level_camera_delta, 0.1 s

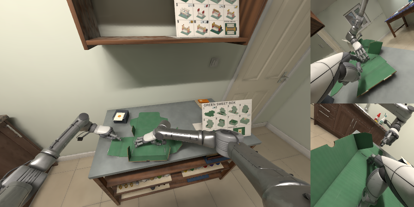R -50 723 439, 0 100 2, -100 0 -3, 104, tips 6 -40 114, 24 142 112, 6 143 112, -12 144 108. L -312 665 461, 32 95 2, -95 32 -3, 0, tips 27 -85 102, 31 -119 131, 6 -43 73, -11 -41 64. Base. Camera 717, 0 59 81, 100 0 0

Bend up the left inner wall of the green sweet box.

R502516499498500501500t501516512i500501500m498486508r500500500 L468505497510496498500t500500500m501500498r500500500 B500500500
